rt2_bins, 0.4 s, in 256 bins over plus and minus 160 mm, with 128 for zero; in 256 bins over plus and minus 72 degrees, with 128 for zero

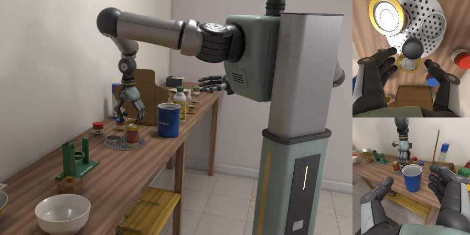R 453 -6 224, 30 93 -20, 95 -31 0, 78, tips 0 -49 145, 23 47 146, 0 47 147, -23 47 146. L 516 335 93, -4 -4 -100, 70 71 -6, 65, tips 0 39 145, 23 -39 146, 0 -44 147, -23 -39 146. Base. Camera -941 934 590, 83 -47 -29, -48 -87 4

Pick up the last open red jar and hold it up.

0 128 128 128 128 128 128 96 128 128 128 128 128 128 128 128 128 128 128 128 128 128 138 128 128 128 128 128 127 128 128 129 128 128 131 128 128 129 128 128 128 128
